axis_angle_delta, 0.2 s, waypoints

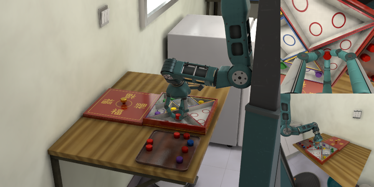R 275 -23 34, 0 0 -100, -15 99 0, 20, tips 0 -18 152, 16 9 152, -17 10 153. Base. Camera -495 1176 820, 57 -70 -43, -79 -61 -4

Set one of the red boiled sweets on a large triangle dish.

position: 0.1 0.1 -0.5; gripper: 1.8; middle: 0.0 0.0 0.0
base: 0.0 0.0 0.0
